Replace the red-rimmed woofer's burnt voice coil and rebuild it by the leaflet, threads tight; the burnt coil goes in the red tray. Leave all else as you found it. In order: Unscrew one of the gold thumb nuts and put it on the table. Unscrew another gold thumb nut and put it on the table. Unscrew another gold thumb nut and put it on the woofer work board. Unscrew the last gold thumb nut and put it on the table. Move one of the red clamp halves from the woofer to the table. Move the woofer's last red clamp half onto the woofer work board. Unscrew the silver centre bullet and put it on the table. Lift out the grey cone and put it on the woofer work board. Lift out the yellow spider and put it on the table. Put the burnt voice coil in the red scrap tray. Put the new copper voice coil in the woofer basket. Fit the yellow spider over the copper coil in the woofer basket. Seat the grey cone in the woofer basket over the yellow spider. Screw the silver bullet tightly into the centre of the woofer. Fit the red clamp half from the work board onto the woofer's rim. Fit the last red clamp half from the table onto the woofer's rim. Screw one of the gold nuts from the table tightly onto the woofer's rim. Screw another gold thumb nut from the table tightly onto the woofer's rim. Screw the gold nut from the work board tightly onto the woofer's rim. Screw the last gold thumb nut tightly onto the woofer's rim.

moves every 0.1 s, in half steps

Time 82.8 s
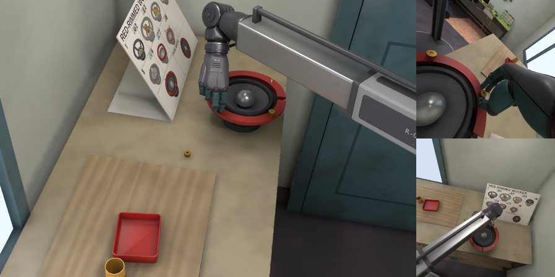C544 R525733527501600500495500400021t514529622i523565623m506566623r492528566l483531558e538680536

R500502500502578501500i501501500l500501507
R503500499502602501500r500502507
R503500499502610501500i500501500r500502506l500501503
R501500498501612503500r500502506l500500502
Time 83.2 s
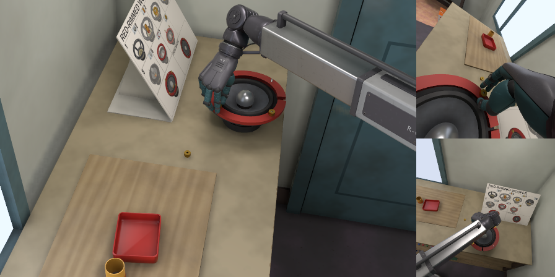C544 R525733527502600500433501426023t514529622i524566623m506567623r492530575l482531564e555680530

R501500498501610503500l500501506
R501500498502610501500
R499500497504612502500
R499500497504612502500
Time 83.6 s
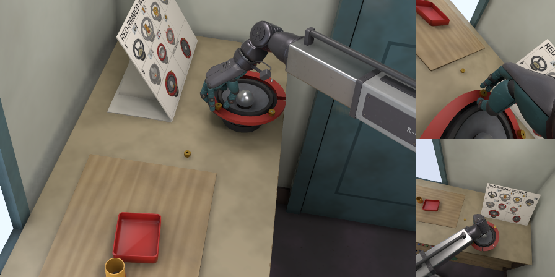C544 R525733527502600499401502489023t514528622i523566623m506567623r492532578l482532569e568680512

R501500498504612502500
R501500503504610500500m500496499l500500501
R503498504504610500500m499492498
R503498504504608500500m498489497
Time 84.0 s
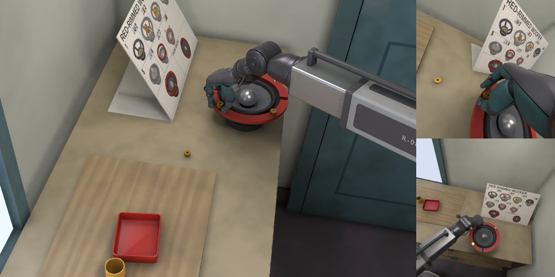C544 R525733526500600499431501573026t514528622i523566623m508573625r492532578l482532570e564680492

R501498503504610500500m498489497
R500498504505612498500m498491497
R500498504504612497500m498495498
R497498501503612499500m500502500
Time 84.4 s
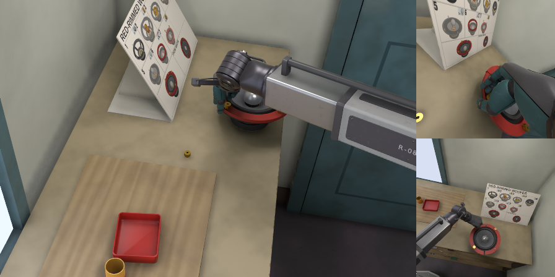C544 R525733527500600500507500600021t514528622i523566623m506562621r492532578l482532570e547680484

R496500500503612499500m500504501
R497500501501612498500m500503501
R498500499498610499500m500502501
R498502499498610499500
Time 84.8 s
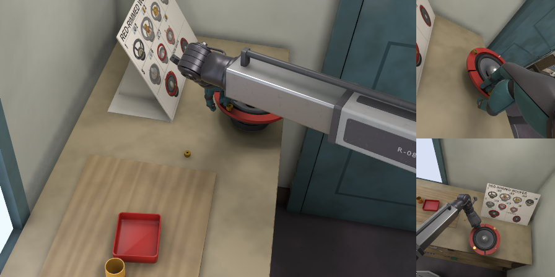C544 R525733527499600501573500569023t514528622i523566623m506567623r492532578l482532570e526680492

R498502499498608499500
R498500499499580497500m499499500
R500500500499538497500
hold
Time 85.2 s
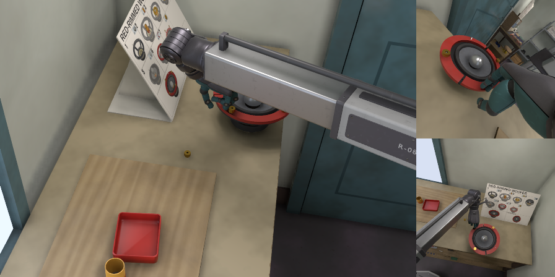C544 R524733527501600501600499509023t514528622i523566623m506567623r492532578l482532570e517681505

hold
R499496502497498501500
R501476503497490501500
R505456504500476500500t501499500i500501500m500501500
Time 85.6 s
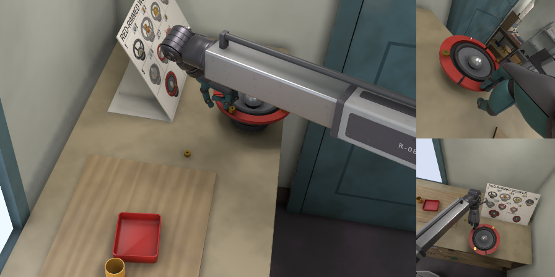C544 R525731527501600500599499511023t514528622i523566623m506567623r492532578l482532570e517679505

R517458515500452500500t501496500i500505500m500504500
R530474526500430500500t500492500i500508500m500508500
R535488528500418500500t500490500i500511499m500510500
R535496528500412500500t500489500i500511499m500511500
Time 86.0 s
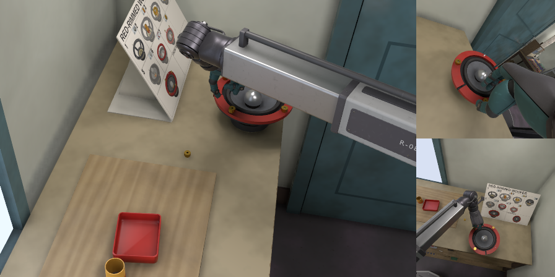C544 R530724531500600499583500555037t515522622i523573623m506574623r492532578l482532570e529673498

R537498529500408500500t500489500i500511500m500510500
R538498527500408500500
R537500525502408501500
R536500526501408503500
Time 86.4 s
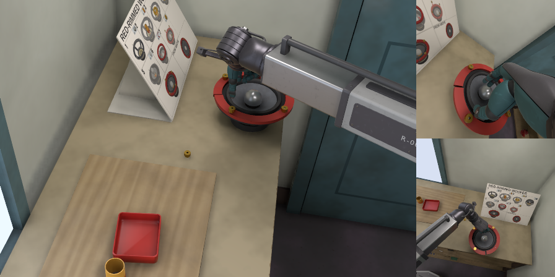C544 R538724537501600499529500596057t515511622i523584623m506583623r492532578l482532570e552672493

R537500525499408502500
R539500525499408502500
R537504525499408502500
R533510523501416503500
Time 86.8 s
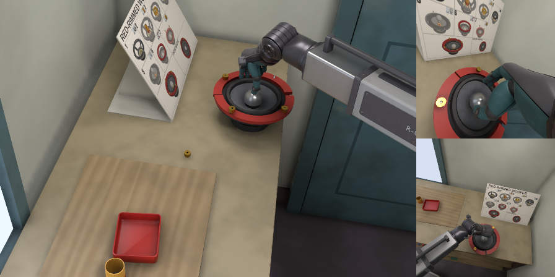C544 R546724542502600499461501592058t515511622i523585623m506584623r492532578l482532570e576672499

R525520517501442503500
R515530510499466502500
R505522504499486502500
hold
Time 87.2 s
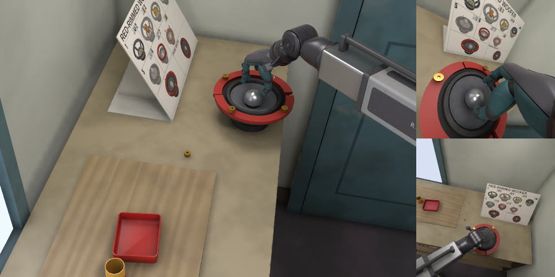C544 R550729544501600500436500577058t515511622i523585623m506584623r492532578l482532570e584676505

hold
R500516500
R503528499
R501532498
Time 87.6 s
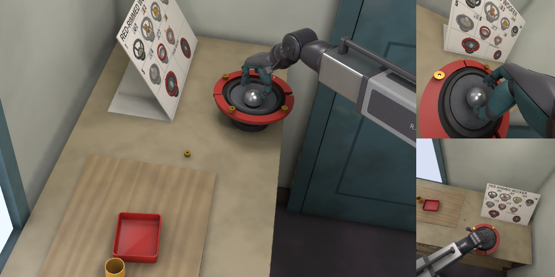C544 R550732544500600500436500577058t515511622i523585623m506584623r492532578l482532570e585679505

R500530500
R500528500
R500524500
R497514501
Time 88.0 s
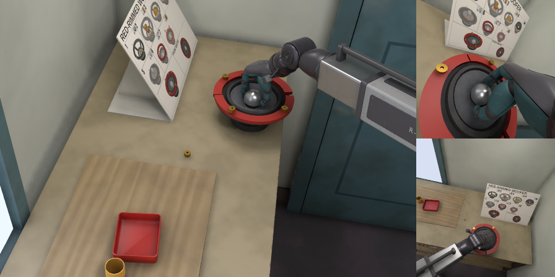C544 R551738544500600500436500577058t515511622i523585623m506584623r492532578l482532570e585684504

hold
hold
Rt500501500i500503500m500498500
Rt500505500i500499500m500495500
Rt500508500i500495500m500491500
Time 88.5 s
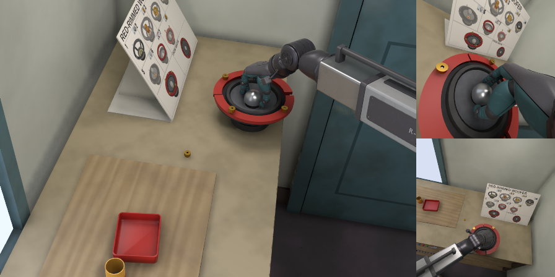C544 R550738544500600500436500577054t515513622i523585623m506581623r492532578l482532570e585684505

Rt500511500i500492500m500489500
Ri500493500m500495500
Rt500495500i500494500m500500499
R500502500i500494499
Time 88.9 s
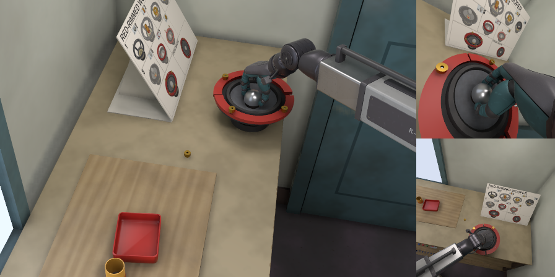C544 R550738544500600500436500577045t515517623i523578623m506577624r492532578l482532570e585684505

Rt501504498i500503499m500493498r500499499
Rt502524494i499494499m500484496r500499496l501500497
Rt504540486i498485498m500477492l501499496
Rt504540484i498481498m499475491r500499496l502499496
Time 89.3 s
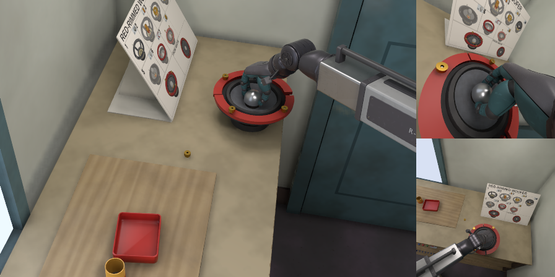C544 R550738544500600500436500577042t515519621i523577623m506576623r492531576l483532568e585684505

Rt504541483i498479497m499472490r500499496l501499496
Ri498479496m499471490r500499496l501499496
Rr500499496l501499496
Rt505541482r500499496l501500496
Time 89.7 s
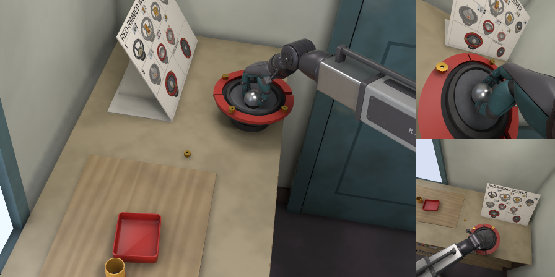C544 R550738544500600500436500577041t515519622i523576623m505575623r492529571l484530562e585684505

Rr500499496l501500497
hold
R498500499r500499496l500500498
R498496499
R496492500500502500500t504541482i499481496r500500496l500501498
R490492497500508500500t504540483m500473489r500500496
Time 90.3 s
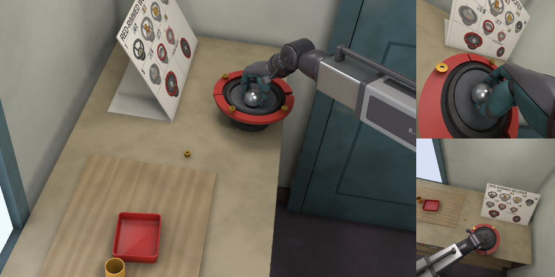C544 R550738544501600500437500578041t515519622i523575623m505574624r492528566l483531557e585684504

R484492497500514500500i499483497m500474490
R478492496502518501500t505539484i498485497m500475490r500500497
R476492495502518501500t506537486i498487498m500476491
R479492497500518500500t506535487i498488498m500477491
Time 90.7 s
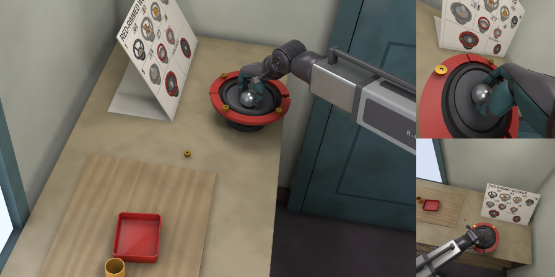C544 R547738543501600500446500584041t513518622i523575623m505574624r492528564l483531557e580684502

R479492497500516500500t506534488m501477492
R478492496502516501500
R478492496502518501500
R478492494502518501500
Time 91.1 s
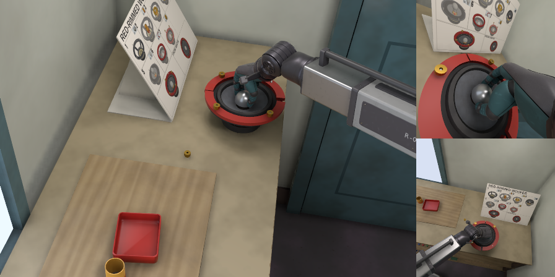C544 R544738543501600500457500590042t514518622i523575623m506575624r492528564l483531557e574684500

R480494495502516501500
R484498497499510502500
R489502499499506502500t504528492i499490499m499482494
Rt501510499i500497500m500494499r500500499
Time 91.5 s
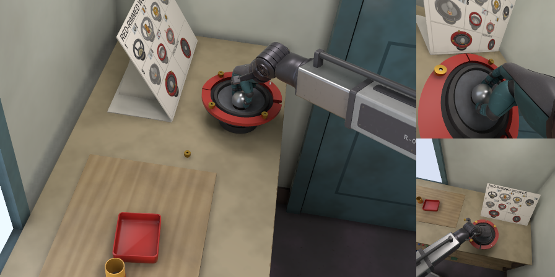C544 R541738542500600500465500594042t513518622i524575623m506575624r492528564l483531557e571684499

Rt501500500i500501500m500501500r500500501
Rt501499500r499500500
Ri500501500m501501500r500500499
Rt501500500i500501500m501501500r500500499
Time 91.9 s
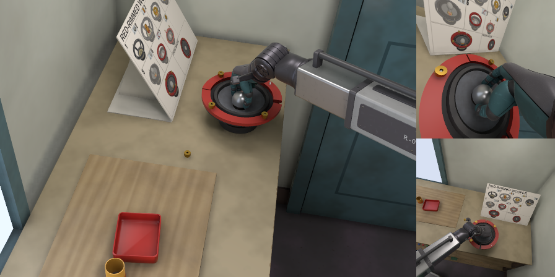C544 R541738542500600500465500594047t513515622i524577623m506577624r492528565l483531557e571684499

Rt501498500i500503500m500503500
Rt502494499i500507500m500506499r500500503l500500503
Rt502493499i500509500m500508499r499501506l499500505
Rt501497500i500506500m500505499l499501510
Rt501501501i500502500m500501500l500500506
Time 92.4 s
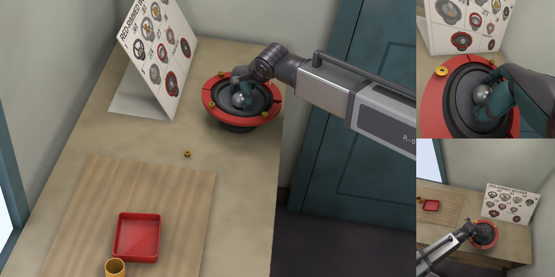C544 R541738542500600500465500594059t515509621i524584623m506584623r492529569l483531560e570684499

Ri500499500m500499500r500501503
Rt500502500i500498500r500501503l500500505
Rr500501503
Rr500501503
